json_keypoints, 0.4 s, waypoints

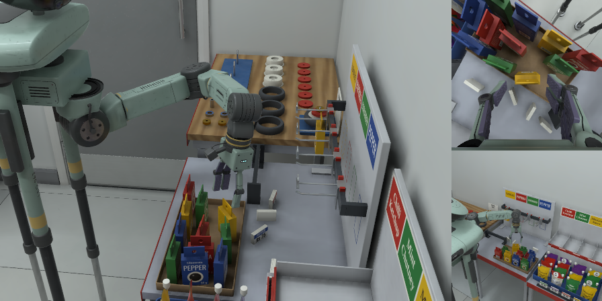R 644 -118 151, -14 -9 -99, -56 83 0, 74. Base. Camera 767 -1146 918, -11 85 -52, 99 12 0
{"arm": {"points": [660.9, -106.4, 269.2, 670.0, -156.5, 150.9, 617.4, -78.6, 151.2]}, "base": [0.0, 0.0, 0.000]}

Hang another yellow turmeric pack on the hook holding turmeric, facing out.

{"arm": {"points": [662.5, -102.5, 205.2, 671.7, -152.7, 86.9, 618.9, -75.0, 87.1]}, "base": [-0.2, -0.1, 0.000]}
